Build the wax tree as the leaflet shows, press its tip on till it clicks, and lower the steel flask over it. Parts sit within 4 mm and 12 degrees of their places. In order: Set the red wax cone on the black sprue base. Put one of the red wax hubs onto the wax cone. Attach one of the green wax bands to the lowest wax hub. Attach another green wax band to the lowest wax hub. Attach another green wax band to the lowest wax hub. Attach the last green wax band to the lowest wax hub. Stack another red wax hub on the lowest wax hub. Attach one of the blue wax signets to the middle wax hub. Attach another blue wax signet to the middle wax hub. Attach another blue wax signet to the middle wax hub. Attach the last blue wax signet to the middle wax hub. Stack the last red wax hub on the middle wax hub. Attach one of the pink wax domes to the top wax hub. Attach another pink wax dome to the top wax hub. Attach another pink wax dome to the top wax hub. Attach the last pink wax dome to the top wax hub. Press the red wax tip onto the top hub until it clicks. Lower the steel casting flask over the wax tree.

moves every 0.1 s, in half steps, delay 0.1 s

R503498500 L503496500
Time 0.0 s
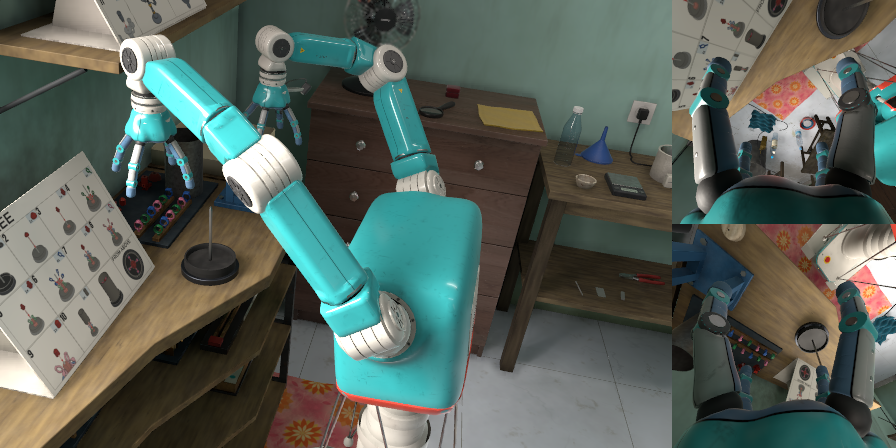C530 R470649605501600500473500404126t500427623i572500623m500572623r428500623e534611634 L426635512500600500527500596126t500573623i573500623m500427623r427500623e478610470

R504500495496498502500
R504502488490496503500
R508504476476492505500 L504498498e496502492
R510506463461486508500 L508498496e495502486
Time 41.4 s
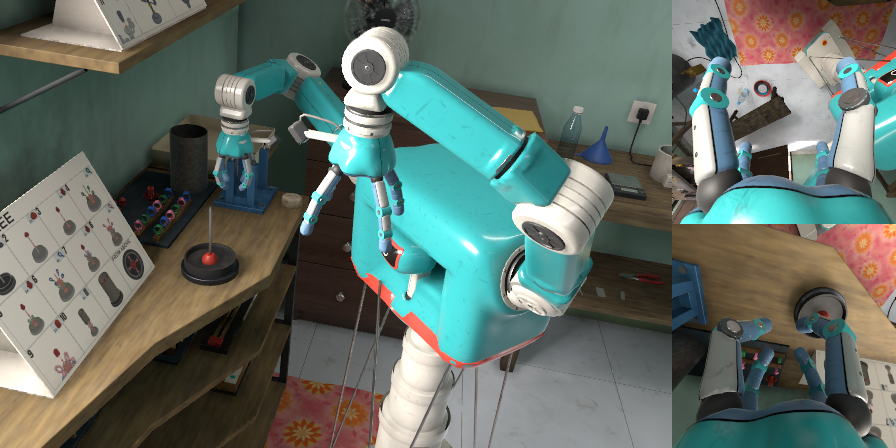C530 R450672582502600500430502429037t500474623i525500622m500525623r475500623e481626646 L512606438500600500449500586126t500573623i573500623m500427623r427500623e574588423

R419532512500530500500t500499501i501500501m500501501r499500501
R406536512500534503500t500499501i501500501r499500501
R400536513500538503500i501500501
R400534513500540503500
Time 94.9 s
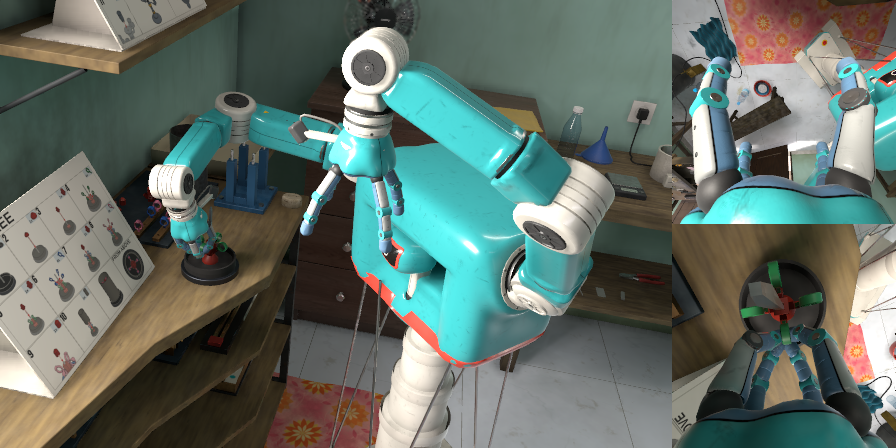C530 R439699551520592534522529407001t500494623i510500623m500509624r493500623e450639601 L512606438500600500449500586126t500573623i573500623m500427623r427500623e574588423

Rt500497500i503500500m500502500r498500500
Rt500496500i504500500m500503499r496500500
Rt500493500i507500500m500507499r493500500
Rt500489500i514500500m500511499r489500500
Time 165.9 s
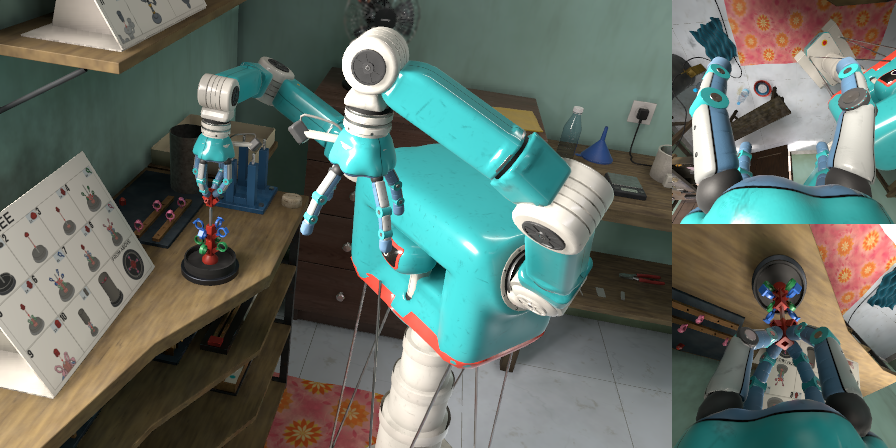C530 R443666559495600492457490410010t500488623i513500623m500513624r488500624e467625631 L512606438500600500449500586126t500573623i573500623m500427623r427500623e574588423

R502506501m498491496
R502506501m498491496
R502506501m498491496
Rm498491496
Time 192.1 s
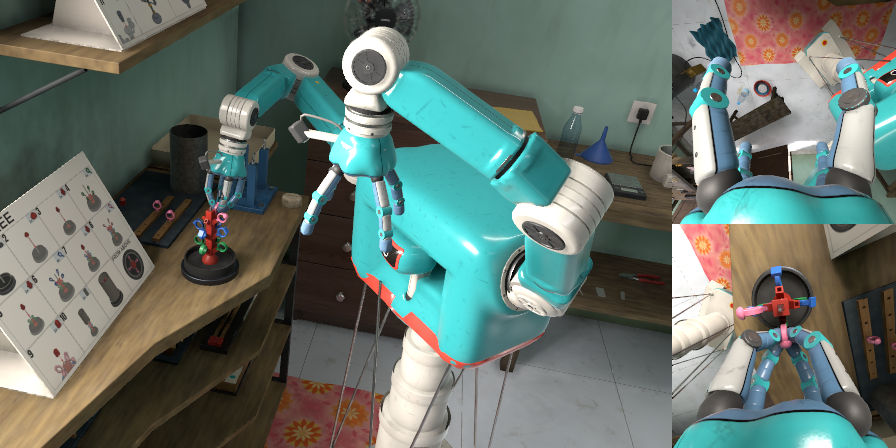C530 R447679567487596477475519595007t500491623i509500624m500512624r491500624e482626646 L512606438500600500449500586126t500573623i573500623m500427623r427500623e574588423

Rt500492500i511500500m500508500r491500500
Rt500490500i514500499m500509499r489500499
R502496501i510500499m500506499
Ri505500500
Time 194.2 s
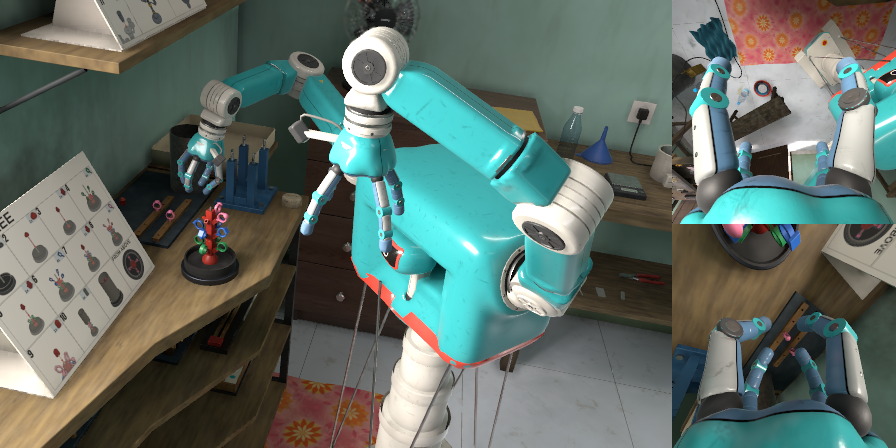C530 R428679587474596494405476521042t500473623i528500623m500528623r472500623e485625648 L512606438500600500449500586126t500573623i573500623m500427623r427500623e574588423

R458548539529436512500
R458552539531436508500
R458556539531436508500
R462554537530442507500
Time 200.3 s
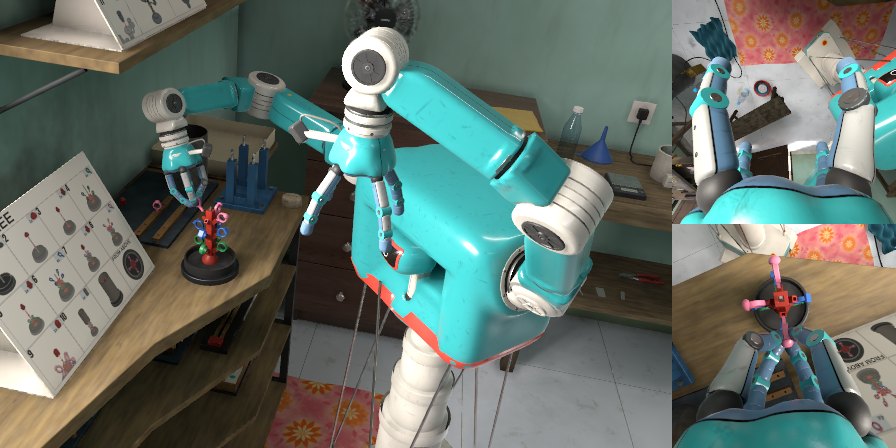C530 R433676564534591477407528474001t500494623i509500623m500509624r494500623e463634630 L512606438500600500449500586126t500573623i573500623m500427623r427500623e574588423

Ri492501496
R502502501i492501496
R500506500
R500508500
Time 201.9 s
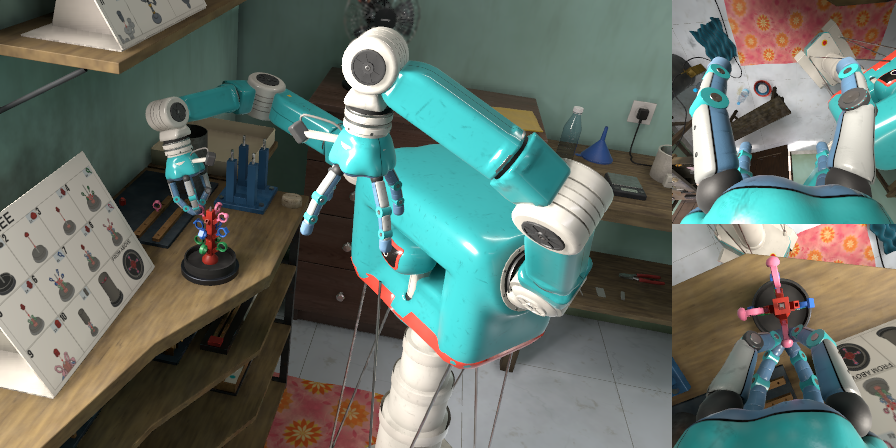C530 R435680563534591477407528474001t500494623i509500623m500509623r494500624e463635631 L512606438500600500449500586126t500573623i573500623m500427623r427500623e574588423

Ri493501497m499490495
Ri493501496
Ri493501496m499490494
Ri493501497
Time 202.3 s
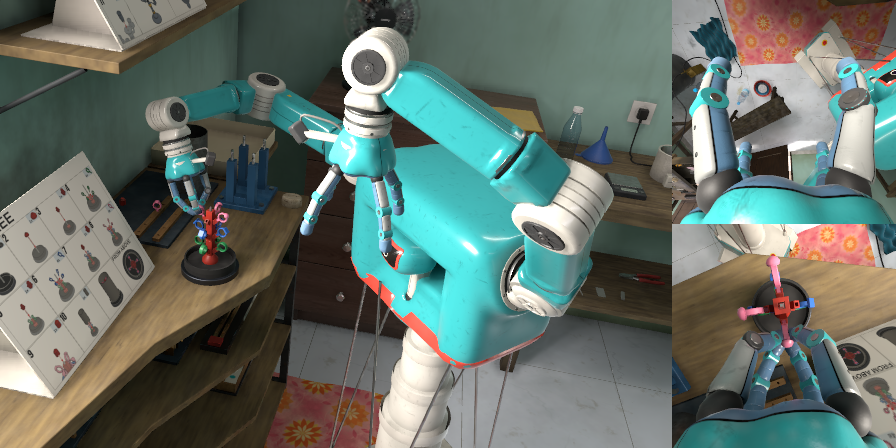C530 R435680563534591477407528474001t500494623i509500623m500509623r494500623e463635631 L512606438500600500449500586126t500573623i573500623m500427623r427500623e574588423

Rt500504498i495501498m500493497r506500497
Rt500501499i499500499m500498499r502500499
Rt500499500i501500500m500501500r499500500
Rt500497500i502500500m500502500r497500500
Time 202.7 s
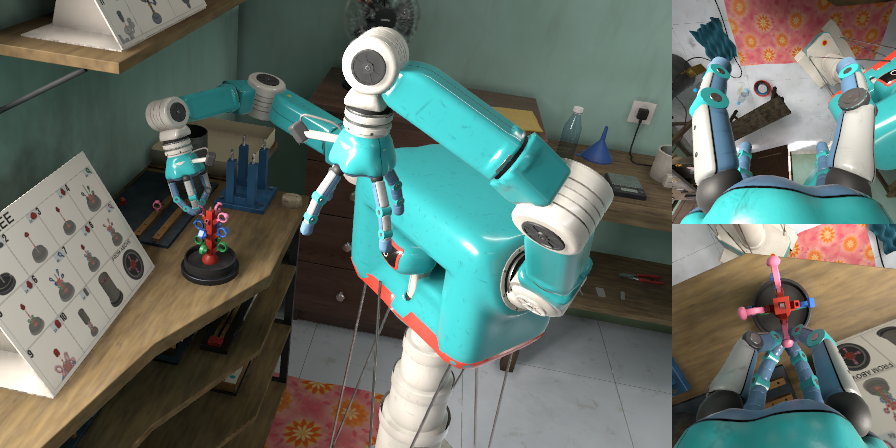C530 R435680563534591477407528474003t500493623i510500623m500510624r493500624e463635631 L512606438500600500449500586126t500573623i573500623m500427623r427500623e574588423

Rt500496500i504500500m500503500r496500500
Rt500494500i506500500m500505500r493500500
Rt500489500i513500500m500511499r488500499
Rt500490500i508500500m500509499
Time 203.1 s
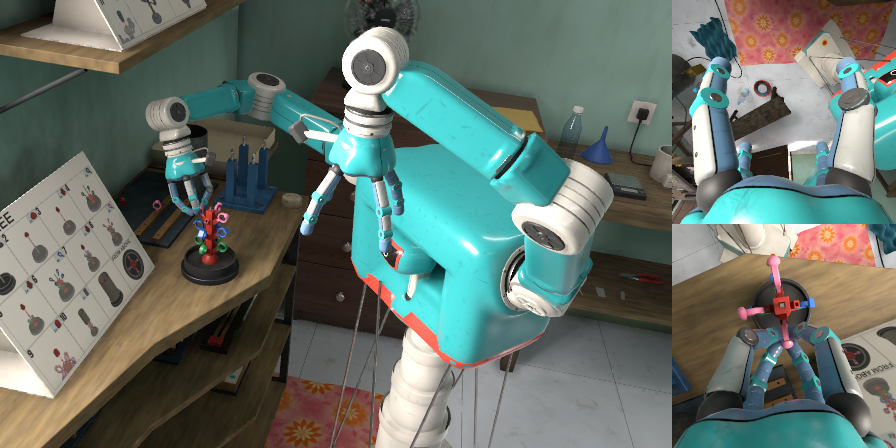C530 R435680563534591477407528474015t500486623i516500623m500515623r487500623e463635631 L512606438500600500449500586126t500573623i573500623m500427623r427500623e574588423

Rm500506500r492500500
hold
hold
hold
R498486503t500494500i506500500m500506500r494500500
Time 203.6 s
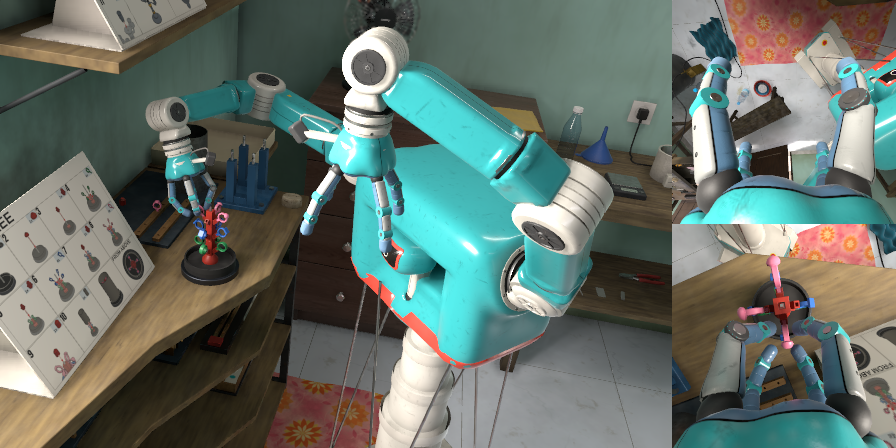C530 R435680563534591477407528474028t500479623i521500623m500521623r479500623e463635631 L512606438500600500449500586126t500573623i573500623m500427623r427500623e574588423

R492476507t500493500i507500500m500507500r493500500
R479474514502498507500
R464480525505496514500
R446492539506490525500
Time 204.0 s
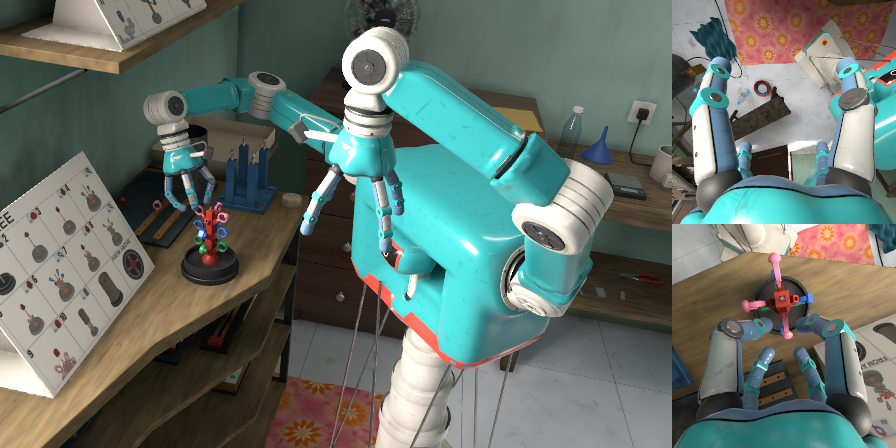C530 R432677565532592478407526474039t500473623i527500623m500526623r474500623e463634630 L512606438500600500449500586126t500573623i573500623m500427623r427500623e574588423

R432508554509486534500
R431524568511484538500
R440534577513484540500
R451542586516484539500
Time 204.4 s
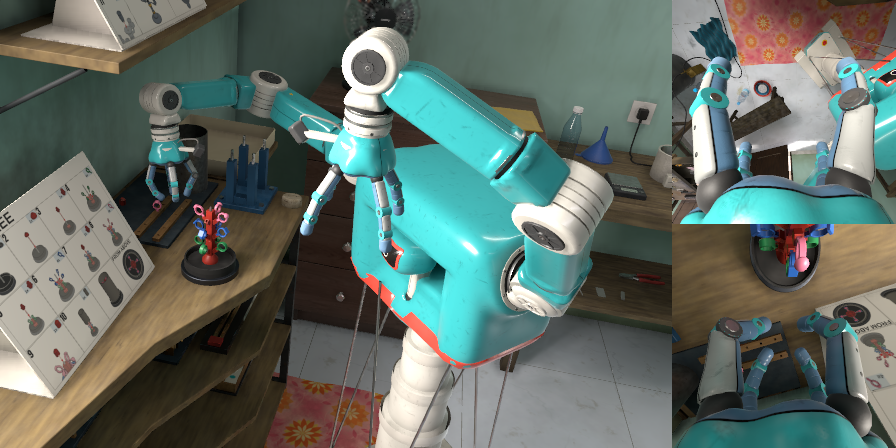C530 R418679576512598486406506466041t500472623i528500623m500528623r472500623e465634632 L512606438500600500449500586126t500573623i573500623m500427623r427500623e574588423

R462548591517482538500
R466550595517482538500
R472550591516484535500
R474544581516484529500
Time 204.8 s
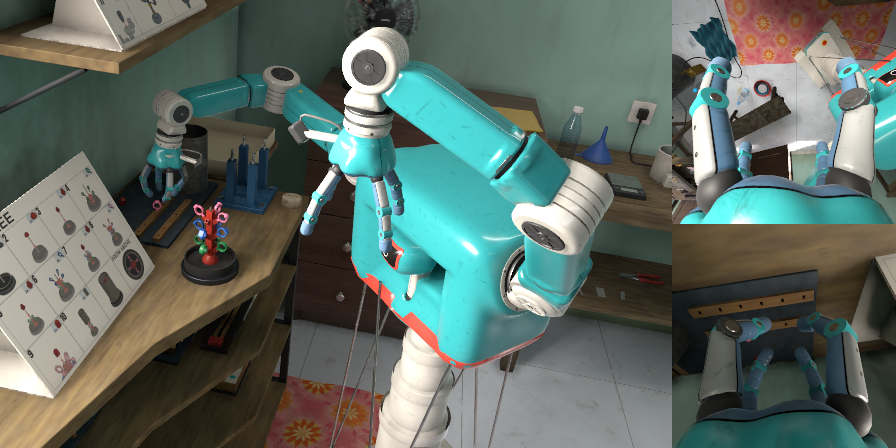C530 R407691599481598500414483451042t500472623i528500623m500528623r472500623e476632644 L512606438500600500449500586126t500573623i573500623m500427623r427500623e574588423

R478538566514486525500
R485530544510492517500
R490520523506496509500
R496508509
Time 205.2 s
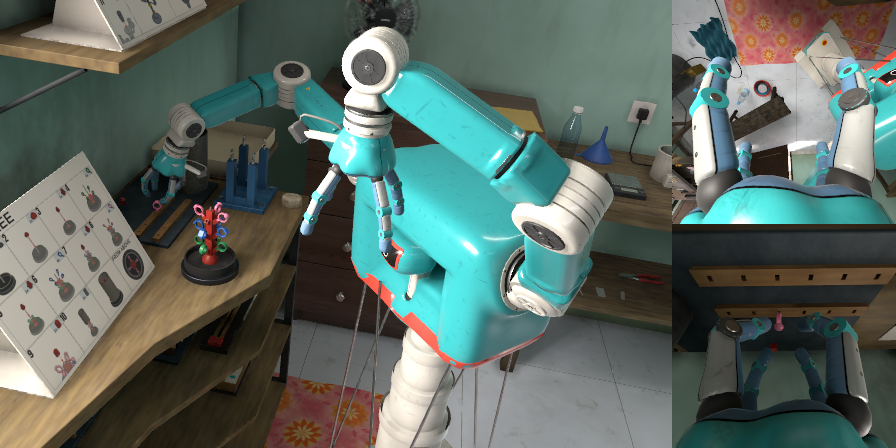C530 R403699611466594506422475443042t500472623i528500623m500528623r472500623e480631646 L512606438500600500449500586126t500573623i573500623m500427623r427500623e574588423

hold
R502498501
hold
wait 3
R497506500t500504500i496500500m500495500r505500500
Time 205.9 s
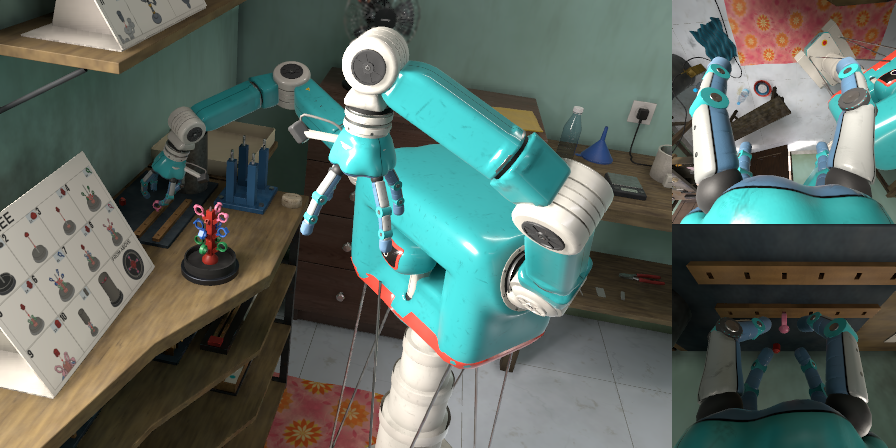C530 R402700612465593506423475442042t500472623i528500623m500528623r472500623e480631647 L512606438500600500449500586126t500573623i573500623m500427623r427500623e574588423

R493516502
R490522503t500504500m500494500r505500500
R492522501t500504500i496500500m500494500r505500500
R494516501t500504500i496500500m500494500r505500500
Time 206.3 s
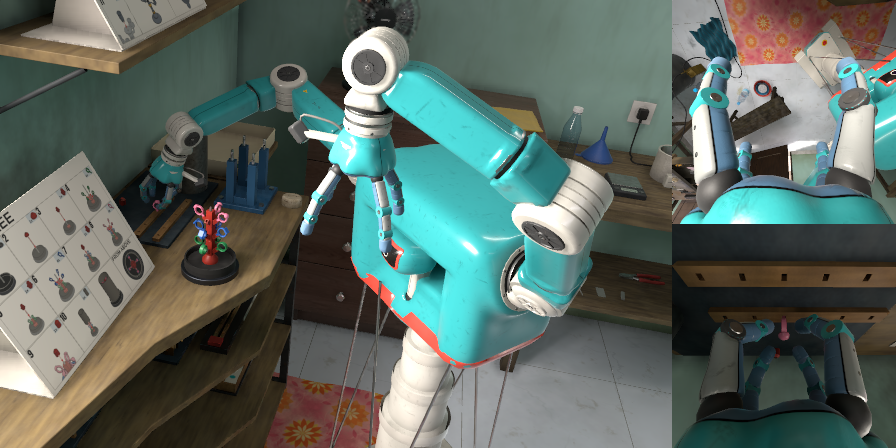C530 R400705613465593506423475442031t500477623i524500623m500522623r478500623e478633646 L512606438500600500449500586126t500573623i573500623m500427623r427500623e574588423

R497508500t500504500i496500500m500494499r505500500
R499502502t500504500i496500500m500494499r505500500
Rt500504500i496500500m500495500r505500500
Rt500504500i496500500m500496500r505500500
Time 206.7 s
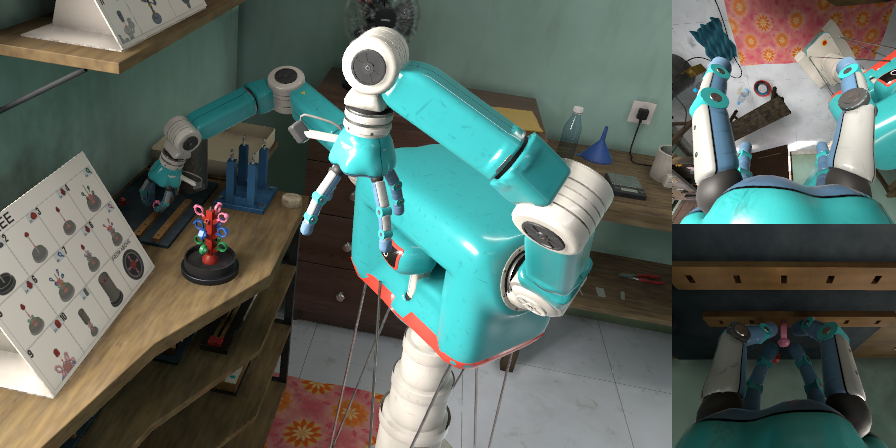C530 R399706613465593506423475442019t500482623i519500623m500515623r483500623e477634645 L512606438500600500449500586126t500573623i573500623m500427623r427500623e574588423

Rt500504500i496500500m500496500r505500500
Rt500504500i496500500m500495500r505500500
Rt500504500i496500500m500495500r505500500
Rt500504500i495500500m500495500r506500500
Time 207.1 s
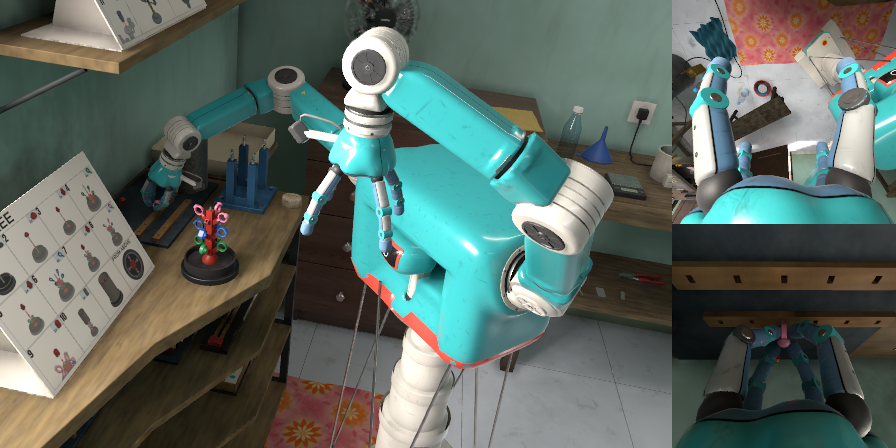C530 R399706613465593506423475442010t500487623i515500623m500510623r489500624e477634645 L512606438500600500449500586126t500573623i573500623m500427623r427500623e574588423

Rt500504500i495500500m500495500r506500500
Rt500504500i495500500m500495500r506500500
Ri495500500r506500499
Rt500499500i495500500m500499499r502500499
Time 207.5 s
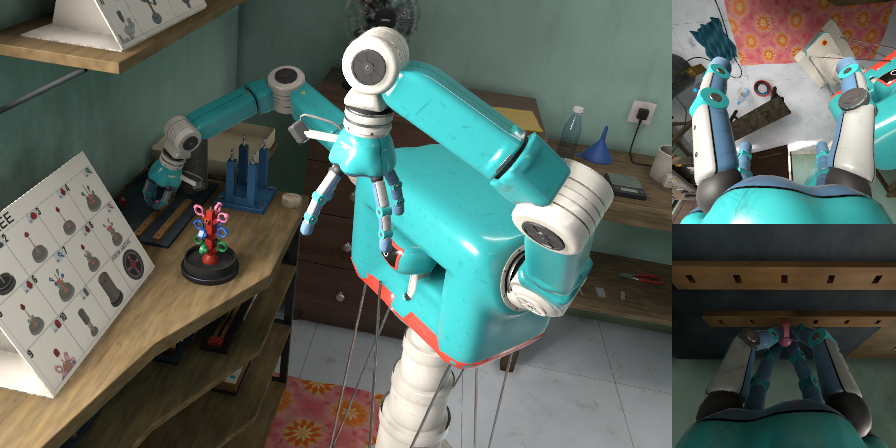C530 R399706613465593506423475442004t500490624i510500623m500508625r492500625e477634645 L512606438500600500449500586126t500573623i573500623m500427623r427500623e574588423

Ri494500499
Rt500504498i496500498m500492496r509500496
Rt500507497i493500495m500488494r513500494
R502496501t500506498i496500497m500491497r510500496
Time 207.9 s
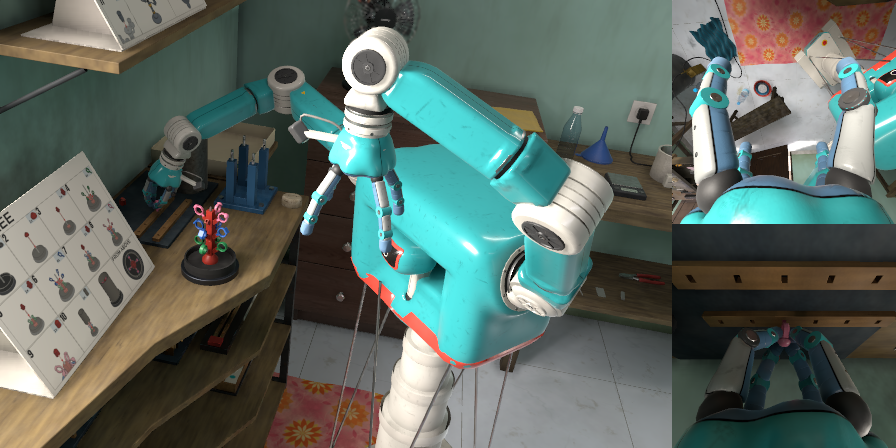C530 R399706613465593506423475442003t500490623i508500623m500507624r493500625e477634645 L512606438500600500449500586126t500573623i573500623m500427623r427500623e574588423

R502486501i495500497m500491496r510500495
R502476497
R508472483505494496500
R515472466510484490500
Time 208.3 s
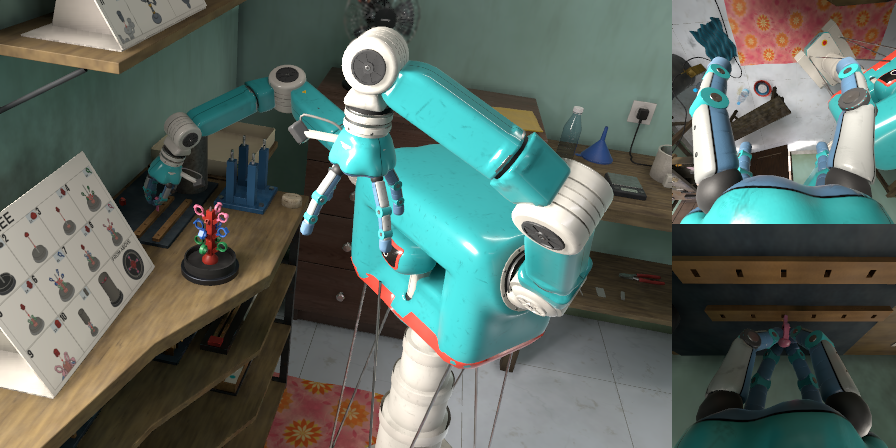C530 R399703612465593507423475441003t500491624i508500623m500507624r493500625e477633645 L512606438500600500449500586126t500573623i573500623m500427623r427500623e574588423

R521468446514474485500
R528464429519466482500e467504470
R536462412522460477500e455504456
R539458402523454472500
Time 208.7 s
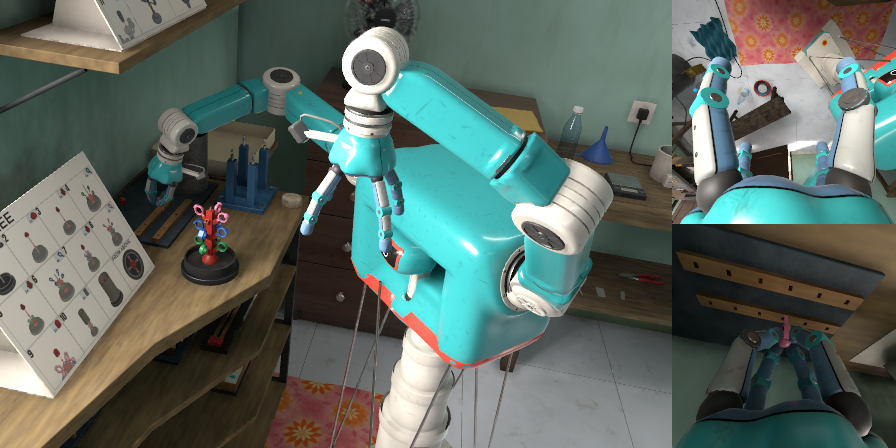C530 R406696596477596513439495421003t500491624i507500623m500507624r493500625e470634639 L512606438500600500449500586126t500573623i573500623m500427623r427500623e574588423

R540456400521450468500
R542454401520450467500t500506497i496500498
R544454401518450466500
R546456402516448462500
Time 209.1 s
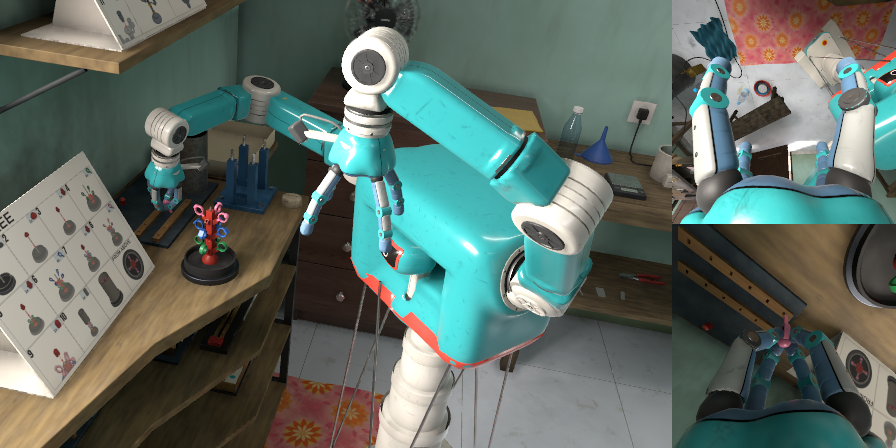C530 R415686574494597522475520405003t500491624i507500623m500507624r493500625e458636623 L512606438500600500449500586126t500573623i573500623m500427623r427500623e574588423

R549458404513446460500e464478405
R551462408510446460500e476454405
R559464424507450460500e488452419
R564470441504452461500e496458432
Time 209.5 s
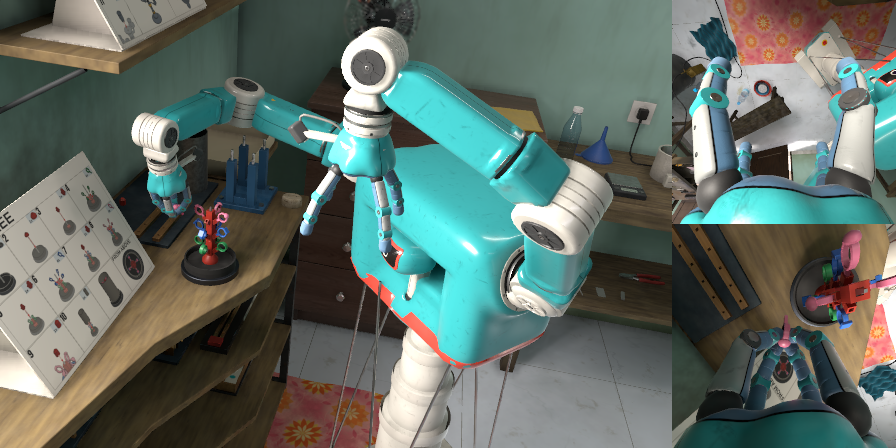C530 R427678554514594531522528406003t500491624i507500623m500507624r493500625e452629603 L512606438500600500449500586126t500573623i573500623m500427623r427500623e574588423

R558480459502460467500e502464451
R549486472500470473500e503470462
R535496486499480482500e503482480
R521504496500490490500e502494494
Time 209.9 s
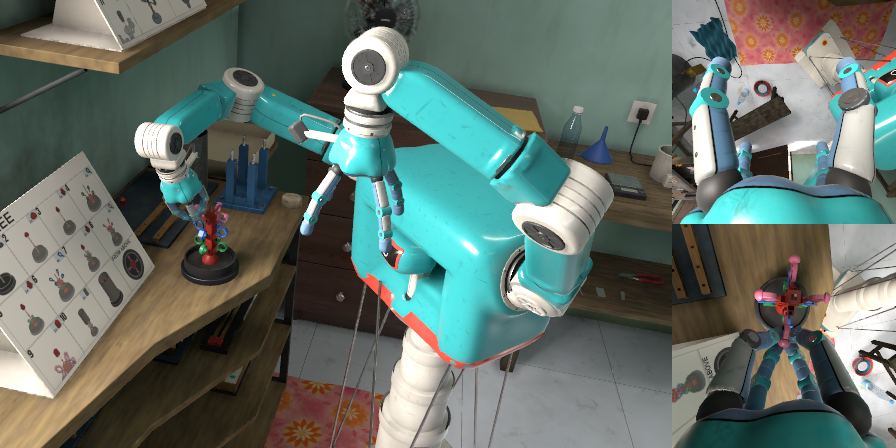C530 R437675548524590536547522415003t500491624i507500623m500507624r493500625e453623595 L512606438500600500449500586126t500573623i573500623m500427623r427500623e574588423

R510504500499496494500e501498498
hold
hold
hold
hold
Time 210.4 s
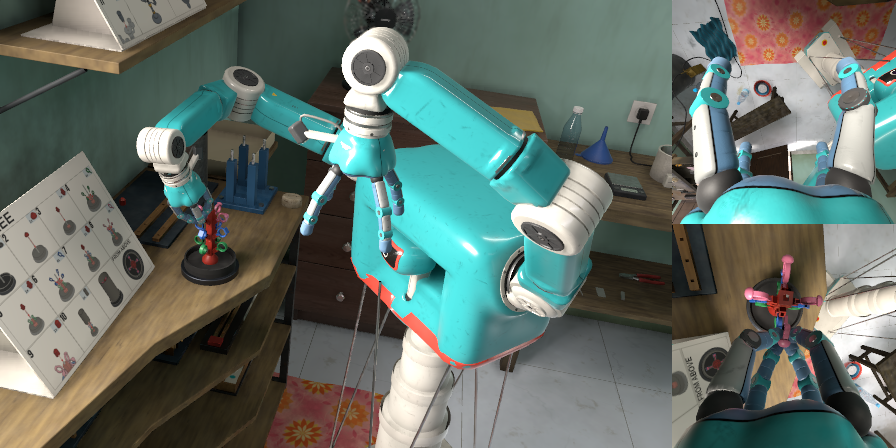C530 R439676548526589537551519416003t500491624i507500623m500507624r493500625e453622594 L512606438500600500449500586126t500573623i573500623m500427623r427500623e574588423

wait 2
R502500501499498502500
R502504501496494505500
R502506501494492505500
R500504503
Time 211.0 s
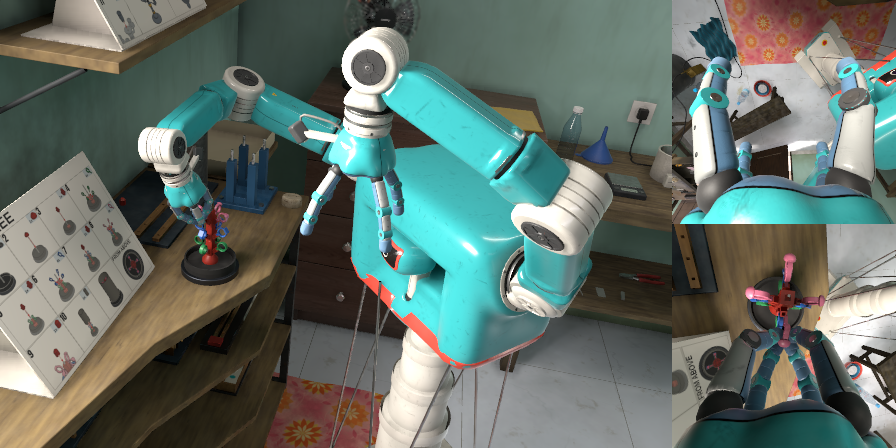C530 R439677548523591536553519417003t500491624i507500623m500507624r493500625e453622596 L512606438500600500449500586126t500573623i573500623m500427623r427500623e574588423

R500502503499498502500
R502502504
R504502505
R504502508
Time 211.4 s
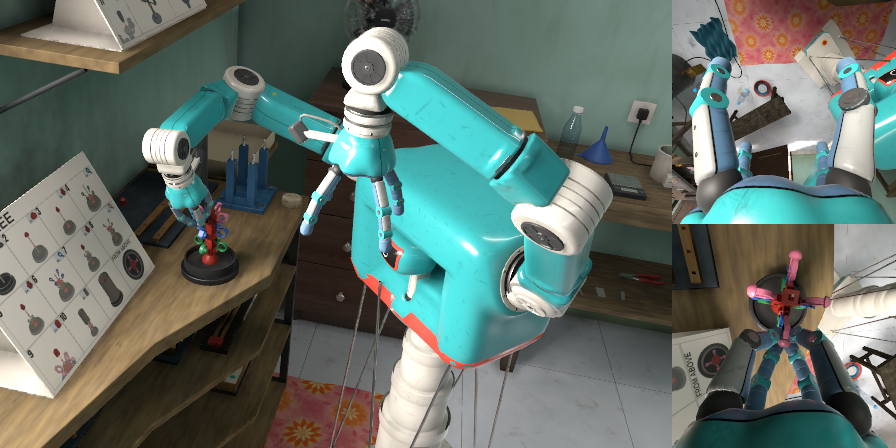C530 R439679548522591535554519418003t500491624i507500623m500507624r493500625e453622597 L512606438500600500449500586126t500573623i573500623m500427623r427500623e574588423

R504504508i497500498m501490495r511501494
R505506506
R505504506
R504502505
